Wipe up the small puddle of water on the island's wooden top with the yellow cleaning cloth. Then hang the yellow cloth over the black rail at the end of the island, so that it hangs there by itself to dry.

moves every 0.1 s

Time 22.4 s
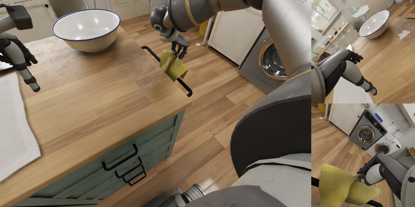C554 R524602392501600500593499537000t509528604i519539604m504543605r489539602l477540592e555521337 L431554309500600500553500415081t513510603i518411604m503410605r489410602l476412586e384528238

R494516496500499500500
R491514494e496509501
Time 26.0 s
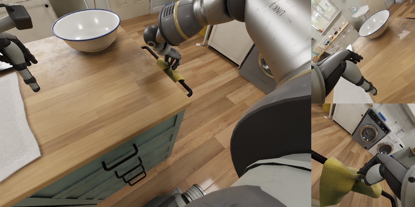C554 R517613388500600500592500540000t509528604i519539604m504542604r489539602l477540592e549527338 L431553309500600500553500415081t513510603i518411604m503410605r489410602l476412586e384528238

hold
hold
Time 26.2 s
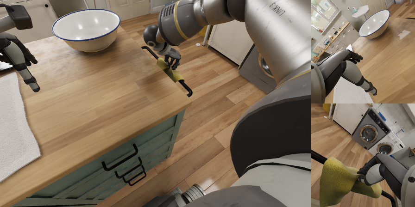C554 R517613388500600500592500540000t509528604i519539604m504542604r489539602l477540592e549527338 L431553309500600500553500415081t513510603i518411604m503410605r489410602l476412586e384528238

R503501499
R504502498
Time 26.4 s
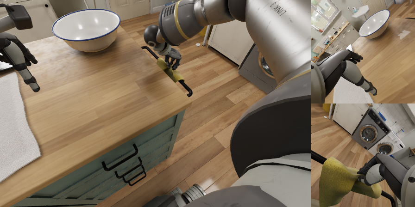C554 R518613388500600500592500540000t509528604i519539604m504542604r489539602l477540592e549527338 L431553309500600500553500415081t513510603i518411604m503410605r489410602l476412586e384528238

R504502498t505516495i498495498m500498499r500503501l499503500
R504502500t504510498i499501500m500501500r500505500l499505500
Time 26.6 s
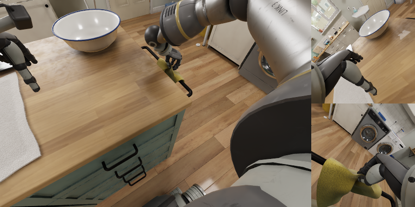C554 R519613388500600500592500540000t509528604i519539605m504543605r489540602l477541592e550527338 L431553309500600500553500415081t513510603i518411604m503410605r489410602l476412586e384528238

R504502501t504502500i499510502m500506501r500511501l499509500
R504502501t504505500i500509502m500503501r501505500l500505500
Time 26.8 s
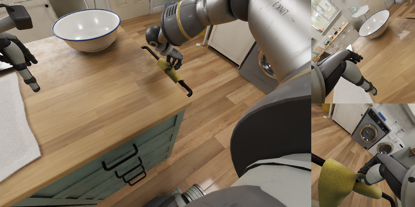C554 R519613388500600500592500540004t509529605i518543606m504547605r489547603l476546592e550527338 L431554309500600500553500415081t513510603i518411604m503410605r489410602l476412586e384528238

R503502501t505502500i499511500m500505500r501505500l500506500
R503501502t505504500i499509500m500501500r500500499l501502500
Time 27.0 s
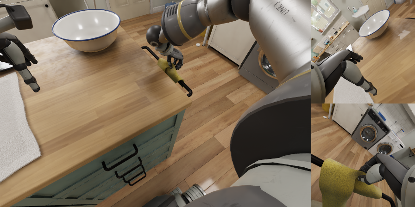C554 R520613388500600500592500540005t510530605i518547607m504548606r490547602l476548592e551527338 L431554309500600500553500415081t513510603i518411604m503410605r489410602l476412586e384528238

R503501502t505500500i499511498m500504500r500503500l500504500
R503501502t504501500i500506498m500500499r500501500l500501500
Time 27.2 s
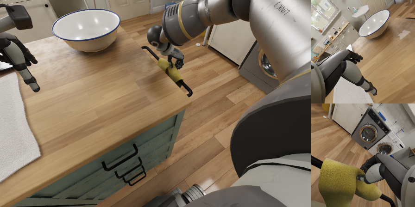C554 R521613388500600500592500540009t514531605i517554605m504550606r489549602l477551592e551526337 L431553309500600500553500415081t513510603i518411604m503410605r489410602l476412586e384528238

R503500502t502496499i500502499m500503499r500504500l500504500
R503500501t500492499i501501500m500505500r500507500l500507500
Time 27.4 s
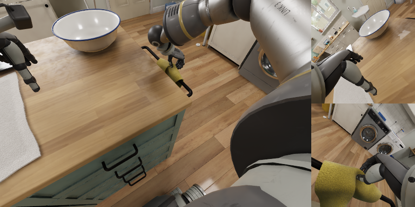C554 R522613389500600500592500540012t515529604i517555604m504551605r490551602l477553592e551527337 L431553309500600500553500415081t513510603i518411604m503410605r489410602l476412586e384528238

Rt499489499i501504501m500509500r500509500l500510500
Rt498488500i500507501m500510500r500509500l500509500
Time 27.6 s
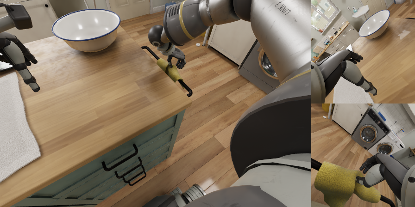C554 R522613389500600500592500540019t515524604i518556605m503555605r490555602l477557592e552526337 L431553309500600500553500415081t513510603i518411604m503410605r489410602l476412586e384528238

R500500501r500507500l500507500
Rt498493501
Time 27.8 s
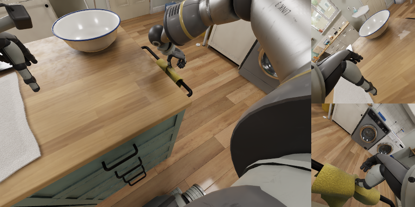C554 R522613389500600500592500540031t514518604i517562605m503562605r489561602l477563592e552526337 L431553309500600500553500415081t513510603i518411604m503410605r489410602l476412586e384528238

R500501500i500501500
Rt498496501r500501500
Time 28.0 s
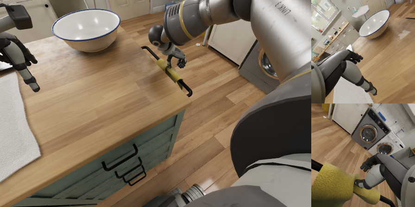C554 R522613389500600500592500540033t513517604i517562605m503562605r489562602l477564592e552526337 L431553309500600500553500415081t513510603i518411604m503410605r489410602l476412586e384528238

Rt499496500
hold
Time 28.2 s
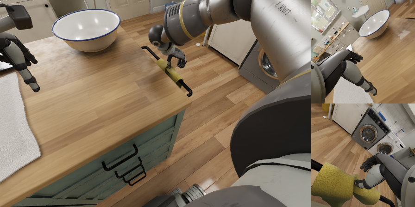C554 R522613389500600500592500540034t513516604i517562605m503563605r489563602l477564592e552526337 L431553309500600500553500415081t513510603i518411604m503410605r489410602l476412586e384528238

Rt499497500
hold
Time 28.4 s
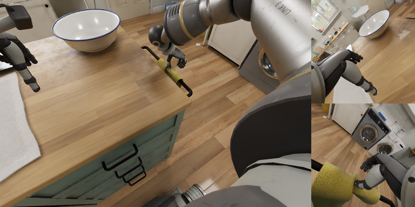C554 R522613389500600500592500540035t512515604i517562605m503563605r489563602l477564592e552526337 L431554309500600500553500415081t513510603i518411604m503410605r489410602l476412586e384528238

hold
hold
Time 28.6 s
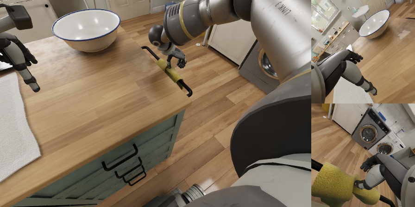C554 R522613389500600500592500540035t512515604i517562605m503563605r489563602l477564592e552526337 L431553309500600500553500415081t513510603i518411604m503410605r489410602l476412586e384528238

Rt499499500
hold
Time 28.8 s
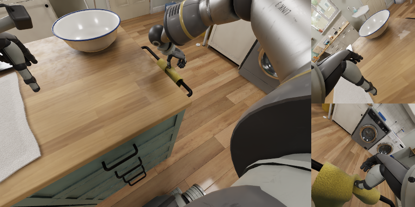C554 R522613389500600500592500540035t512515604i517562605m503563605r489563602l477564592e552526337 L431553309500600500553500415081t513510603i518411604m503410605r489410602l476412586e384528238

Rt500500501
hold
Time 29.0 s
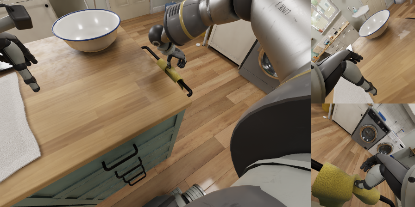C554 R522613389500600500592500540034t512515605i517562605m503563605r489563602l477564592e552526337 L431553309500600500553500415081t513510603i518411604m503410605r489410602l476412586e384528238

hold
hold
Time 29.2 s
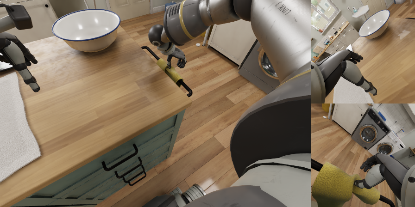C554 R522613389500600500592500540034t512516605i517562605m503563605r489563602l477564592e552526337 L431553309500600500553500415081t513510603i518411604m503410605r489410602l476412586e384528238

hold
Rt500500499
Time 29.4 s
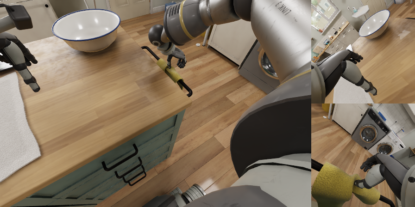C554 R522613389500600500592500540034t512516605i517562605m503563605r489563602l477564592e552526337 L431553309500600500553500415081t513510603i518411604m503410605r489410602l476412586e384528238

hold
hold
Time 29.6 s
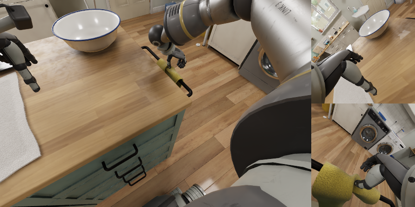C554 R522613389500600500592500540034t512515604i517562605m503563605r489563602l477564592e552526337 L431554309500600500553500415081t513510603i518411604m503410605r489410602l476412586e384528238

hold
Rt500501500
